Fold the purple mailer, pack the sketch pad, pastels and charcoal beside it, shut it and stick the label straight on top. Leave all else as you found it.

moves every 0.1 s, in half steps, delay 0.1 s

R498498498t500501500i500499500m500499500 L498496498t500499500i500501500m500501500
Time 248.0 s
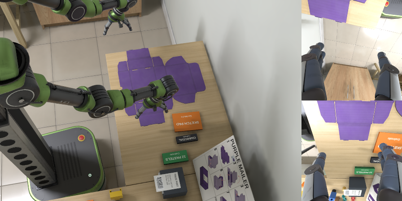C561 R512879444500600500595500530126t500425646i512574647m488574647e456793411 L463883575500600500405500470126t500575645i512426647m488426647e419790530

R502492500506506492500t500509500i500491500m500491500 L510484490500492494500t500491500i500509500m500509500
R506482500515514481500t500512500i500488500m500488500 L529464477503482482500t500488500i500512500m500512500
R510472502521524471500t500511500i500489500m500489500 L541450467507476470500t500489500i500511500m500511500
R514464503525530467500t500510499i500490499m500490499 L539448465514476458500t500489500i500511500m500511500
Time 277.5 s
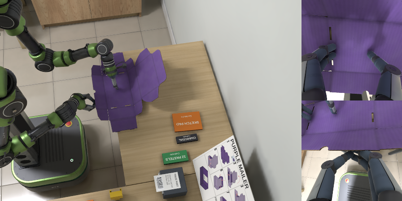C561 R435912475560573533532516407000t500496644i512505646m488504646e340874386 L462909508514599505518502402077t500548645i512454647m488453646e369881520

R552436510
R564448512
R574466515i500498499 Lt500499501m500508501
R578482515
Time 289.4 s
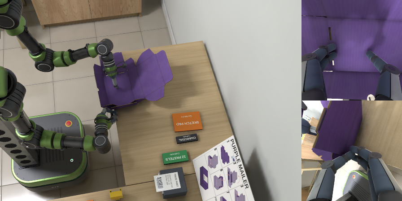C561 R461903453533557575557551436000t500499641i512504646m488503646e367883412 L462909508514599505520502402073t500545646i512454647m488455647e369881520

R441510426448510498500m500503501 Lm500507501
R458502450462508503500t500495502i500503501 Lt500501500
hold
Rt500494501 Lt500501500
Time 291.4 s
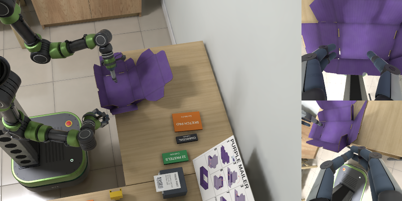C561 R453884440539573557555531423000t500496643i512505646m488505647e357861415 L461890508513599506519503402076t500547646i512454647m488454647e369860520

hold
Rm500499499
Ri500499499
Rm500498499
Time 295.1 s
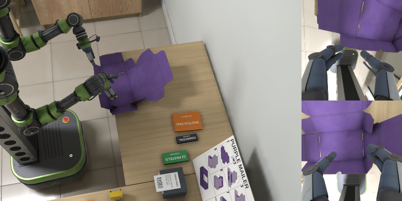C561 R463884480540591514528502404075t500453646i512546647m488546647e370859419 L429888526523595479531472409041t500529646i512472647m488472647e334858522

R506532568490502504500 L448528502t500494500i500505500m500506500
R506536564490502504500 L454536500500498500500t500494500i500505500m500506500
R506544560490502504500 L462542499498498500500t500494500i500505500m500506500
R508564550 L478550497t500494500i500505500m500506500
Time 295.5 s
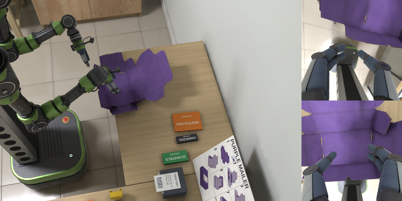C561 R464889491538592507526497404075t500453646i512546647m488546647e377858423 L422893527523595479532472410027t500522646i512478647m488479647e326857518

R508582542494502502500 L494554496t500494500i500505500m500506500
R509590530 L506556496t500494500i500505500m500506500
R505586520 L512554494t500494500i500505500m500506500
R502572508 L510538496t500494500i500505500m500506500
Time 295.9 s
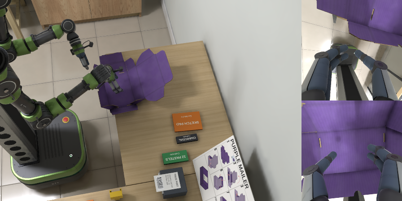C561 R466902498537593503525493403075t500453646i512546647m488546647e381858427 L420902527523595478533471410014t500515646i512483647m488486647e324856516

R500554504 Lt500494500i500505500m500506500
R498532500 Lt500494500i500505500m500506500
Lt500494500i500505500m500506500
Li500506500
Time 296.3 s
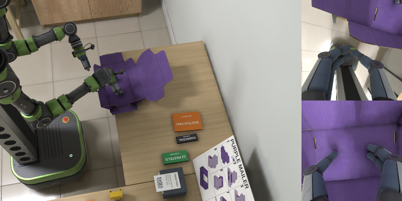C561 R466909499538592505525495403074t500455645i512546647m488546647e381857427 L421906526524595478533471410001t500508646i512489647m488492647e325856517

Rt500497501 Li500506500
Lt500497498i500502499m500503498
Rt500496501 Lt500494497i500504498m500506498
Rm500499500 Lt500489494i500507496m500509496
Rt500495500 Lt500475483i500519489m500521488
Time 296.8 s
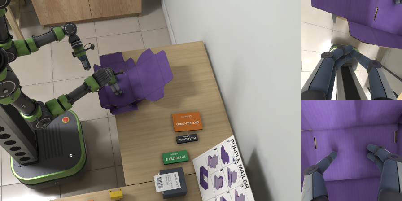C561 R466909499538593505525495403074t500455645i512546647m488546646e381858427 L421906526524595478533471410000t500505646i512494647m488495647e325856517

Lt500482489i500513493m500515492
Lt500486492i500510495m500512493
Rt500495501 L508498504t500494497i500505498m500506497
Rt500494501m500500501 L531494517498500496500t500501500i500500501m500501499
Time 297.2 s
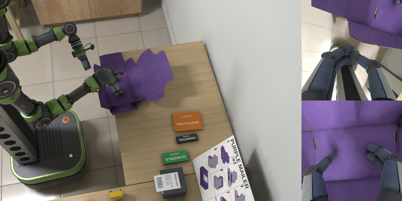C561 R466909499538593505525495403074t500454645i512546647m488546646e381858427 L421906526524595478533471410000t500500643i512496645m488498646e325856517

L557488528496502492500t500503501i500498501m500499500
L575482535492502488500
L583478529489504484500
Rt500494501 L586478513485504477500
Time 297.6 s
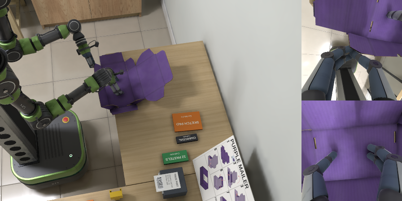C561 R466909499538592506525495403074t500454645i512546647m488546646e381858427 L430904530527593475531467411000t500503644i512495646m488496646e331858520

Rt500493501 L584484493483506475500
L575486469485506473500t500492495i500507497m500508496
Rt500492500 L562488446487506474500t500484490i500513493m500515492
L541494427491504476500t500478486i500518490m500519489
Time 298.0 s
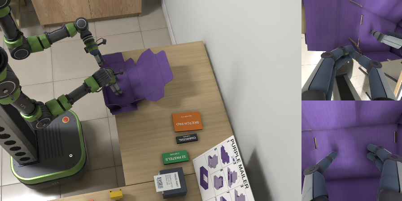C561 R466908499538593506526496403074t500455646i512546647m488546647e381858427 L443901528538586466523456413000t500501643i512495645m488497645e340858524

L523500417493504480500t500478485i500519489m500521488
R498520498t500491500 L505510414t500478485i500519489m500521488
L497514430m500521488
L499504482t500480488i500516492m500519490
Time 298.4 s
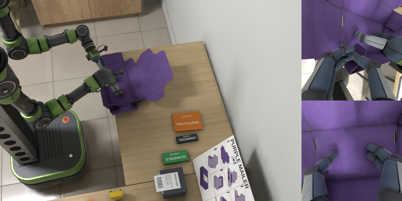C561 R466908499538593506525496403074t500454646i512546647m488545647e381858427 L447901515546580463516451414000t500498641i512498644m488499644e338858524

Rm500501501 L503494538500498502500t500488493i500511495m500513494
L499490580502498508500t500493496i500506497m500508496
L488494598505496516500t500499499i500502499m500503499
Rt500491499 L474498609509496522500t500505502i500497501m500498501
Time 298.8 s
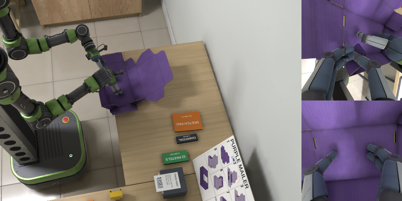C561 R466908498538593505525495403074t500454646i512546647m488545647e381858427 L447901518546581463517451414000t500499642i512497645m488499645e338858524

Rm500502500 L476502615509494524500i500497501m500498501
Rt500490499 L516504609501496514500t500504501i500497501
L567508596490498502500m500498500
L611512582482500489500t500504501
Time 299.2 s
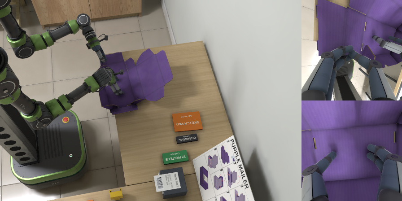C561 R466909499538593505525495403076t500452645i512546647m488545646e381858427 L445901538537586466524456414000t500501642i512495645m488497646e344859526

Rt500492500m500503501 L636514571477500483500
L646516561477500479500m500498501
L648516551477500479500
Rt500493501 L641518537485498485500m500497501
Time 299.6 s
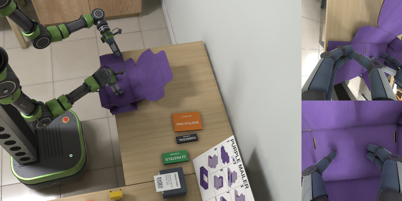C561 R466909499538593505525495403076t500452645i512546647m488546646e381858427 L466903549544578456519443420000t500502642i512494646m488497646e364855540

L626520515490498492500t500504501
L595516479
L558510454
L506494450502500498500
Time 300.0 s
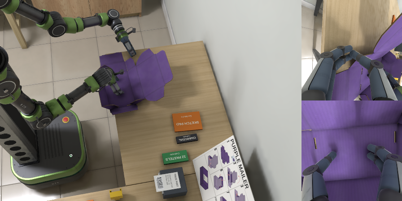C561 R466909499537593505525495403076t500453646i512546647m488546647e381858427 L486906550549572451516437424000t500504642i512493646m488496646e386845551

L461478463504498498500i500501500
L431468471506498496500t500488494i500510496m500509496
L421468469508498496500t500477486i500519490m500519489
Rt500493500 L430476453510498496500t500476485i500519489m500520488
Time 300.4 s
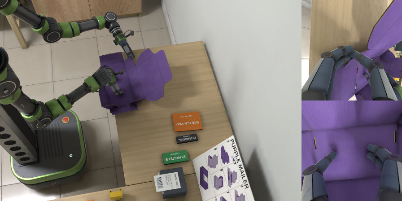C561 R466908499537593505525495403076t500452646i512546647m488546647e381858427 L481902544550573453516439422000t500503642i512496645m488496646e379849545

L442486434512498496500t500477486i500518490m500521489
L467488419514496493500t500478487i500518490m500521489
Rm500503500 L487494411516496491500t500481488m500519489
L507502410518494491500m500519489
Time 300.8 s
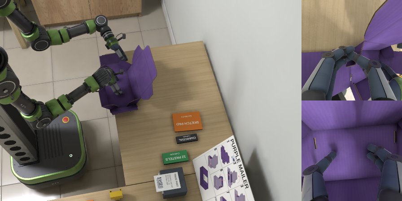C561 R466908499537593505525495403076t500452646i512546647m488546647e381858427 L473899534553575460516445418000t500497640i512498644m488499644e365856536

L525514413516494493500
L537524425t500481487m500520488
L536526445t500481489i500516492m500519490
L513510484502500498500t500484491i500515492m500517491
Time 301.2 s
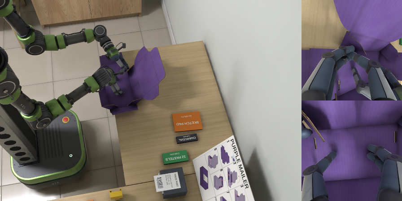C561 R466909499537593506525496403076t500452646i512546647m488546646e381858427 L476901521557576467517451414000t500497640i512498644m488500644e360857531

Rt500494500 L485488523498502500500t500487492i500513494m500514493
L466478557494502502500t500495497i500507497m500508496
L463478575488504506500t500500499i500502499m500504498
L473490585484504507500t500505501i500498500m500499500
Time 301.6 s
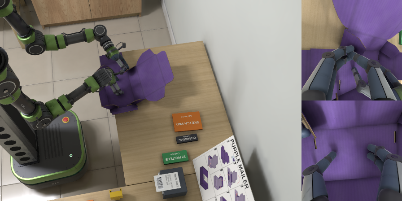C561 R466909499537593506525496403076t500452646i512546647m488546646e381858427 L475900524556575466516450415000t500497641i512497645m488499645e360857531

L485498594482506509500t500506502i500497501m500498501
L490498608482506509500i500497501
L492490614486504507500t500505502
L493490588m500499500
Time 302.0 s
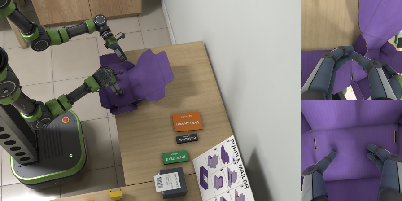C561 R466909499537593506525496403076t500453646i512546647m488546646e381858427 L472899539552574457516442420000t500500641i512495646m488497646e364856536

Lt500505502
hold
Lt500505502i500497501m500498501
Rm500502501
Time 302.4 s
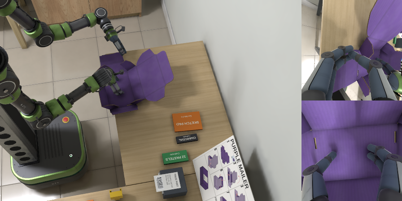C561 R466909499537593506525496403076t500453645i512546647m488546646e381858427 L471898548551574455516440421000t500501641i512495646m488497646e368854542

Rt500494500 Lt500505502
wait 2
L502500500t500505501m500497501
hold
Li500501500
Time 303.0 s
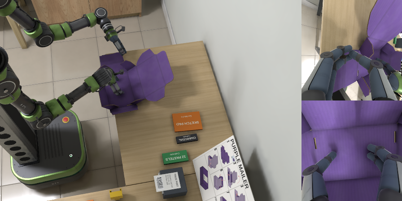C561 R466909499537593505525495403076t500453645i512546647m488546647e381858427 L471898548550574455516441421000t500503641i512492647m488497646e368854542

Lt500502501
Lt500489494i500510495m500509495
Lt500483492i500514493m500513493
Lm500513493
L486488495498496506500t500494498i500505498m500506497
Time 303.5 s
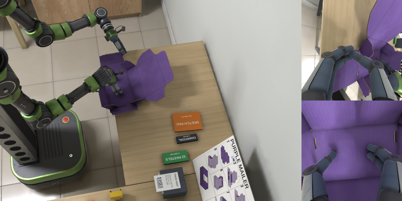C561 R466909499537593505525495403076t500453645i512546647m488546647e381858427 L471898548551574455516441421000t500502640i512496645m488497645e368854542

L462468493493492516500t500501501i500500501m500501500
L454464488487482530500t500505502i500497501m500498501
L464478487478474543500t500504502
L483498485474468555500
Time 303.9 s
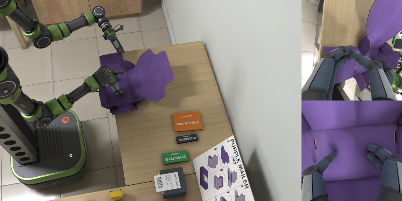C561 R466909499537593505525495403076t500453645i512546647m488546647e381858427 L467895547547576455524440424000t500502641i512495646m488496646e364855539

L497512484472466561500
L501516484472464563500
Rt500495501 L503518486472462563500i500501500
L501518486472462563500
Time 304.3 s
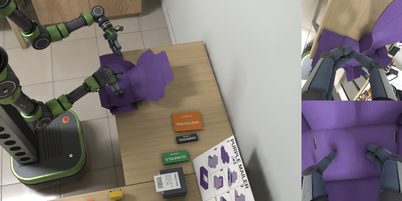C561 R466909499537593505525495403076t500453645i512546647m488546647e381858427 L465895545531581451555442440000t500504642i512493646m488496646e364855539

L501518486472462563500
Rt500495500 L501518486472462563500
L501518486472462563500t500500501i500501500
L501518486472464563500m500501500
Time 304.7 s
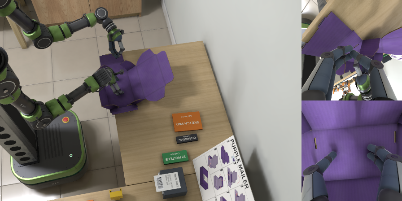C561 R466908499537593505525496403076t500453646i512546647m488546647e381858427 L464898542513581442583459462000t500504642i512494646m488495646e367854539

L501518486472464563500
L501520486472464563500
L501520486472462563500
Rm500501500 L500516488478470549500
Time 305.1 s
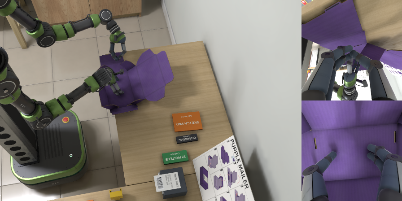C561 R466909499537593505525495403076t500453645i512546647m488546647e381858427 L464901540498572431598488485000t500504643i512494646m488495647e372853541

L500510492487480532500
hold
Lm500502499
Lt500499500
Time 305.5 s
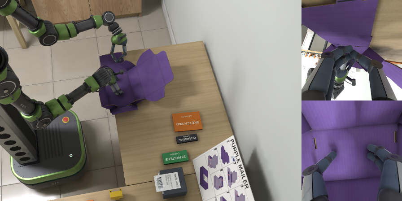C561 R466909499537593505525495403076t500453645i512546647m488546646e381858427 L464903538493564424600509499000t500504643i512494646m488495647e374852542

hold
Rm500501501 Lt500501501m500501500
Lt500517506i500486504m500485505
Lt500553507i500458506m500456507
Lt500579495i500420492m500425496
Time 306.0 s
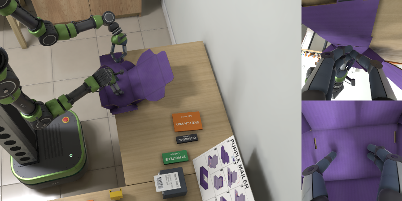C561 R466909499537593505525495403076t500453645i512546647m488546646e381858427 L464903538493564424600510499000t500507645i512492647m488493648e374852542

Lt500575483i500421482m500419480
Lt500548480i500443477m500447480
Lt500524486m500473484
Lt500514489i500488490
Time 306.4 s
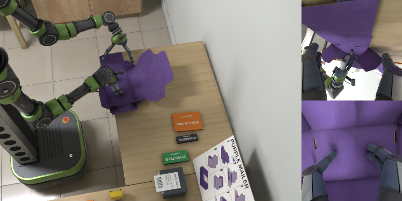C561 R466909499537593505525495403076t500453645i512546647m488546647e381858427 L464903538493564424600509499126t500589637i512409638m488411640e374852542

Lt500508493m500492492
Rt500495501 L500506496m500494494
L505524478i500499499
L509542460
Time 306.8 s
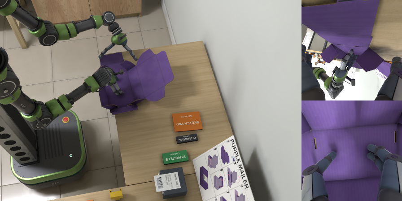C561 R466909499537593505525495403076t500453645i512546647m488546647e381858427 L464903538493564424600509499126t500602627i512398629m488400631e374852542

L512542450
L512530450
Rt500495500m500500501 L512516450500500498500
L506506454498500494500
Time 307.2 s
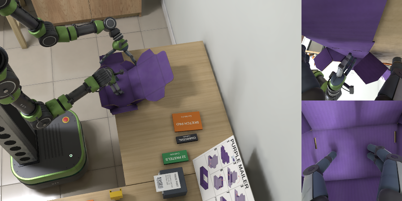C561 R466908499537593506525496403076t500453646i512546647m488546647e381858427 L465909532493564424600510499126t500602627i512398629m488398629e375852540

L491500462493498484500
L475494469489496474500
L463492473485492467500
Rm500501500 L461492471487486468500
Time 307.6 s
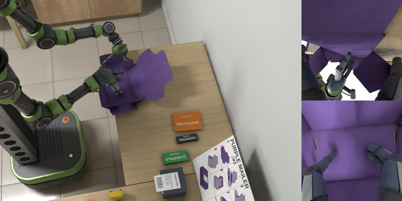C561 R466908499537593505525495403076t500453646i512546647m488546647e381858427 L465910525498562422600503500126t500603627i512398629m488398629e371854537

L465496467487478472500
L475500465491474478500
L485500473493480486500
hold
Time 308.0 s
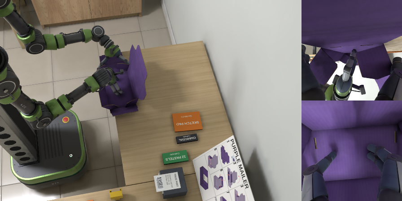C561 R466909499537593505525496403076t500453646i512546647m488547646e381858427 L460909521516556419599487511126t500603627i512398629m488398629e357857532

Rm500500501
hold
hold
L500496498500502500500i500506504m500506504
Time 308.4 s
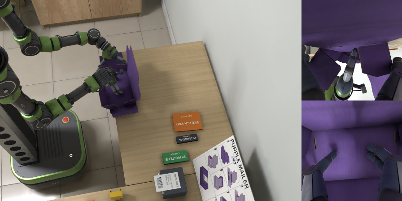C561 R466909499537593505525495403076t500453645i512546647m488546647e381858427 L459909519522553419597484516126t500603627i512398629m488398629e353858530

L502494498498500500500i500513509m500513509
Rm500499500 L504490498496498502500i500513508m500513508
L504488498494498504500i500512507m500499499
L504486498492496508500i500509506
L502486498492496510500i500512508
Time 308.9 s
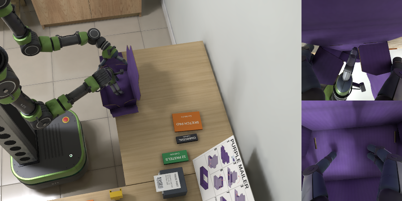C561 R466909499537593505525495403076t500453645i512546647m488546647e381858427 L459908519522552418597486517126t500603627i512410636m488406634e353858530

Rm500499501 L502484498493494514500t500500501i500505504m500501501
L502484500495494514500t500496504i500501500m500506504
Lt500494505
L502492500t500492506i500503501m500506504
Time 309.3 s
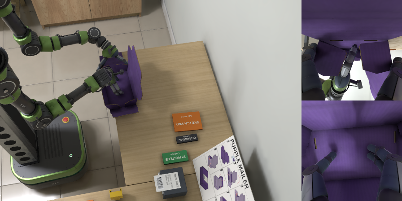C561 R466909499537593505525495403076t500453645i512546647m488546646e381858427 L460906519521550416598493521126t500603627i512415641m488404633e353858530

Lt500495504i500504502m500503502
Lt500498501m500501500
L500498498500500502500i500504502m500501500
hold
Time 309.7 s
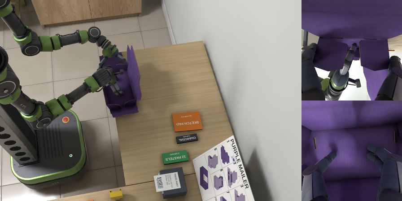C561 R466909499537593505525495403076t500453645i512546647m488546647e381858427 L460905519521550416598495522126t500598631i512416640m488407635e353858530

Lt500498501i500505502m500501501
Lt500497502m500502501
Lt500496503i500506503m500503502
Lt500496503i500507503m500504502
Lt500496503i500507504
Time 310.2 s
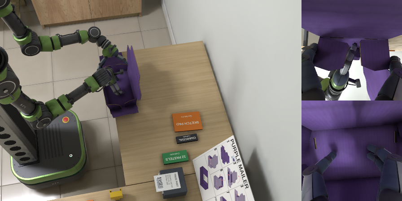C561 R466909499537593505525495403076t500453645i512546647m488546647e381858427 L460905519521550416598496521126t500597631i512417641m488409635e353858530

Lt500496503i500508504
Lt500495503i500509504
L502500498t500495503i500510504m500502501
Lt500494504i500511505m500503502
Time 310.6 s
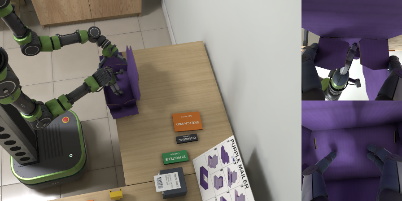C561 R466909499537593505525495403076t500453645i512546647m488546647e381858427 L460905519521550416598496521126t500595632i512418642m488411636e353858530

Lt500494504i500511505m500507504
Lt500494504i500512505m500508504
Lt500493504i500513506m500508504
Lt500493504i500514506
